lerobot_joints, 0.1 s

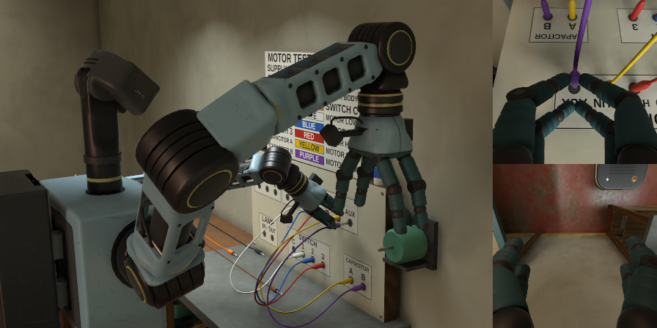R joints 18 136 4 93 -42 109 95, 320 -419 443, 0 0 -100, 0 100 0, 112, tips 19 -66 131, 19 66 131, -19 66 131, -19 -66 131. L joints 79 38 -70 97 44 -77 -34, 649 153 236, 73 0 -68, 0 100 0, 7, tips 18 11 131, 19 -12 131, -19 -7 129, -19 7 129. Torso joints 682. Base. Camera -230 -1094 691, 45 87 -20, 89 -46 -3
{"right_j1.pos": 17.9, "right_j2.pos": 135.9, "right_j3.pos": 4.2, "right_j4.pos": 92.8, "right_j5.pos": -42.3, "right_j6.pos": 108.7, "right_j7.pos": 95.2, "right_grip.pos": 100, "right_thumb_x.pos": 18.6, "right_thumb_y.pos": -65.9, "right_thumb_z.pos": 131.1, "right_index_x.pos": 18.6, "right_index_y.pos": 65.7, "right_index_z.pos": 131.2, "right_middle_x.pos": -18.6, "right_middle_y.pos": 65.7, "right_middle_z.pos": 131.2, "right_ring_x.pos": -18.6, "right_ring_y.pos": -65.7, "right_ring_z.pos": 131.2, "left_j1.pos": 79.3, "left_j2.pos": 38.2, "left_j3.pos": -70.1, "left_j4.pos": 97.3, "left_j5.pos": 44.1, "left_j6.pos": -77.1, "left_j7.pos": -33.7, "left_grip.pos": 7, "left_thumb_x.pos": 18.3, "left_thumb_y.pos": 11.4, "left_thumb_z.pos": 130.7, "left_index_x.pos": 18.6, "left_index_y.pos": -12.1, "left_index_z.pos": 130.9, "left_middle_x.pos": -18.6, "left_middle_y.pos": -7.1, "left_middle_z.pos": 129.1, "left_ring_x.pos": -18.6, "left_ring_y.pos": 7.1, "left_ring_z.pos": 129.4, "t1.pos": 681.8, "forward.pos": 0.0, "left.pos": 0.0, "turn_left.pos": 0.0}

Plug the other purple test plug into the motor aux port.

{"right_j1.pos": 18.0, "right_j2.pos": 135.9, "right_j3.pos": 4.1, "right_j4.pos": 92.8, "right_j5.pos": -42.3, "right_j6.pos": 108.8, "right_j7.pos": 95.2, "right_grip.pos": 100, "right_thumb_x.pos": 18.6, "right_thumb_y.pos": -65.8, "right_thumb_z.pos": 131.2, "right_index_x.pos": 18.6, "right_index_y.pos": 65.7, "right_index_z.pos": 131.2, "right_middle_x.pos": -18.6, "right_middle_y.pos": 65.7, "right_middle_z.pos": 131.2, "right_ring_x.pos": -18.6, "right_ring_y.pos": -65.7, "right_ring_z.pos": 131.2, "left_j1.pos": 79.7, "left_j2.pos": 36.8, "left_j3.pos": -70.1, "left_j4.pos": 94.0, "left_j5.pos": 44.4, "left_j6.pos": -76.0, "left_j7.pos": -35.3, "left_grip.pos": 0, "left_thumb_x.pos": 18.3, "left_thumb_y.pos": 7.5, "left_thumb_z.pos": 129.3, "left_index_x.pos": 17.6, "left_index_y.pos": -4.8, "left_index_z.pos": 128.0, "left_middle_x.pos": -18.6, "left_middle_y.pos": -5.4, "left_middle_z.pos": 128.9, "left_ring_x.pos": -18.6, "left_ring_y.pos": 5.7, "left_ring_z.pos": 128.9, "t1.pos": 681.8, "forward.pos": 0.1, "left.pos": 0.0, "turn_left.pos": 0.0}
